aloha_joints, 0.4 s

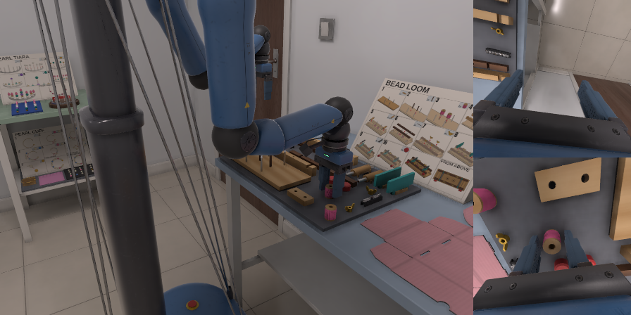R joints -5 -6 101 0 -96 5, 398 -187 37, 0 0 -100, 0 100 0, 42. L joints 18 21 94 0 -115 -18, 528 359 186, 0 0 -100, 0 100 0, 94. Torso joints 747. Base. Camera -270 -829 515, 46 80 -39, 86 -51 -2
[0.311, 0.374, 1.638, 0.000, -2.009, -0.311, 1.00, -0.091, -0.102, 1.769, -0.001, -1.668, 0.089, 0.44, 0.747, 0.000, 0.000, 0.000]

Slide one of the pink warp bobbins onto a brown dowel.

[0.311, 0.374, 1.638, 0.000, -2.009, -0.311, 1.00, -0.093, -0.102, 1.769, -0.001, -1.668, 0.091, 0.03, 0.747, 0.000, 0.000, 0.000]
